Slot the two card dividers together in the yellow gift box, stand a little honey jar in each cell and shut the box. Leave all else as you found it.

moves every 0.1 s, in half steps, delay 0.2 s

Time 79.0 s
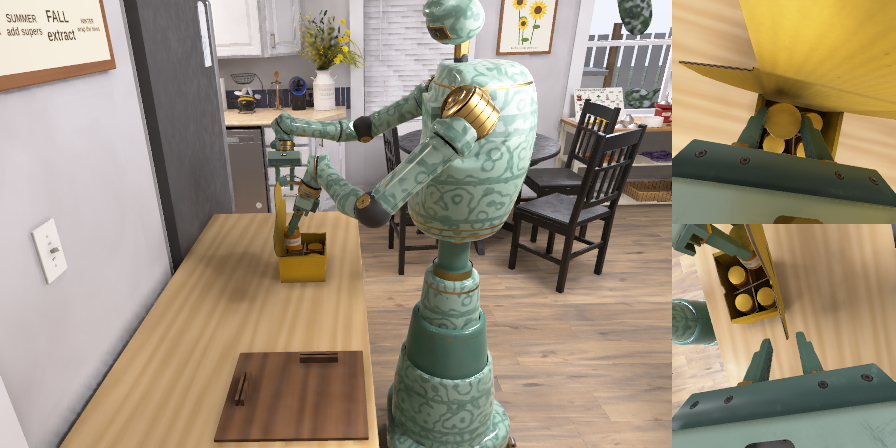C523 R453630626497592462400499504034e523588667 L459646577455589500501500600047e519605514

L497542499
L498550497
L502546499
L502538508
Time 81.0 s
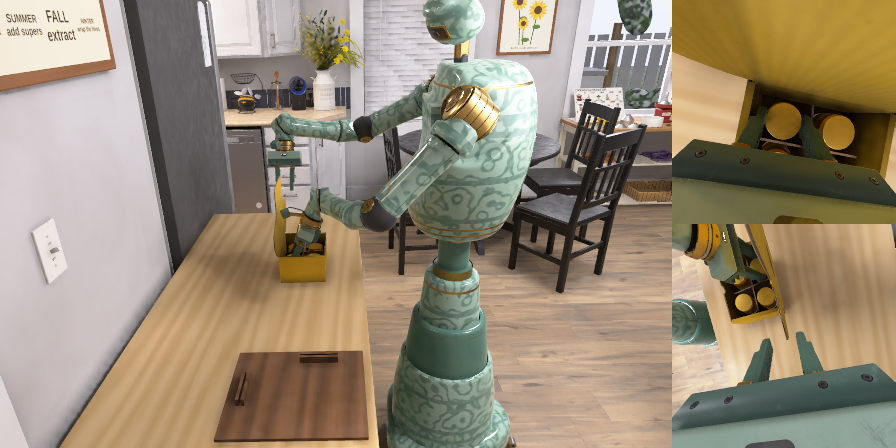C523 R453630626497592462400499504034e523588667 L458671577454589501501500600057e522609516

L502476499
L506462499
L516452500
L522448494503496498500
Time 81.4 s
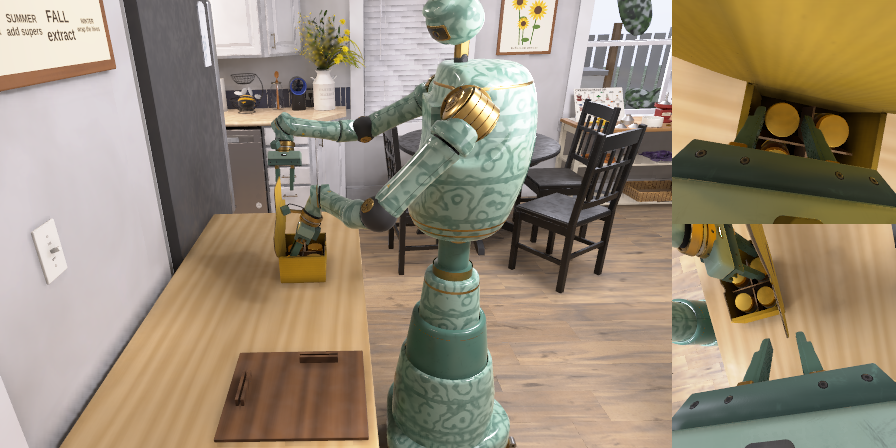C523 R453630626497592462400499504034e523588667 L459666576454589500501501600051e522609515

L523448484506492494500
L520456479509486488497
L513468479512478484500
L510478476515474482496
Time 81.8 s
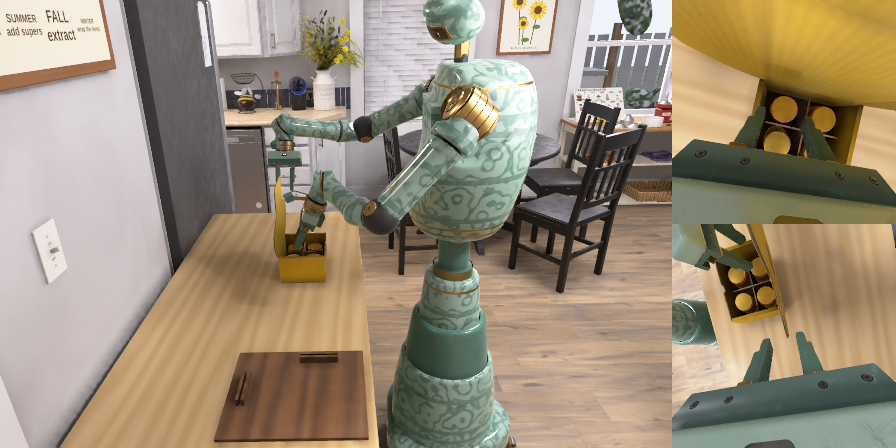C523 R453630626497592462400499504034e523588667 L464655574458591502495496600050e523609510

L508484473517474481500
L507484471517474481500
L507482471515474482500
L505482472515474482496e507502484
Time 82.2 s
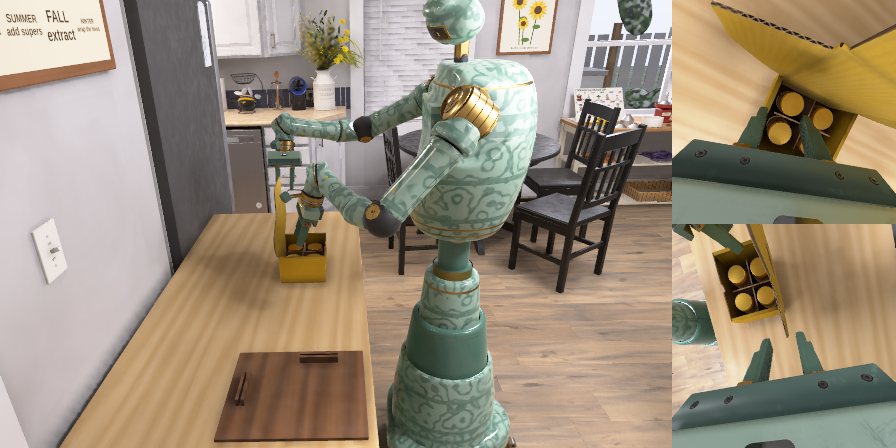C523 R453630626497592462400499504034e523588667 L465651568469595506475486596046e524609506

L506482474518474483500
L506482474518474483500
L505482472515474482500
L504482475515474482496
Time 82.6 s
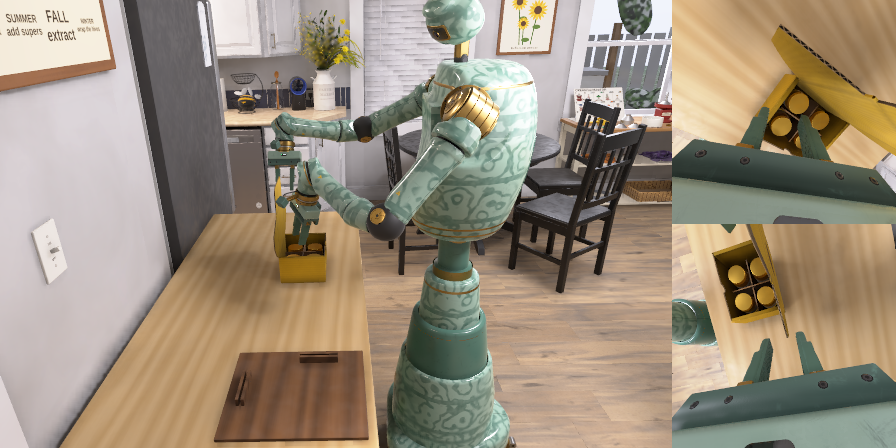C523 R453630626497592462400499504034e523588667 L466647562480597514454478586042e525609502

L501482477517474481500
L499482478517476481500
L496482477516476484500
L493484479516474484497
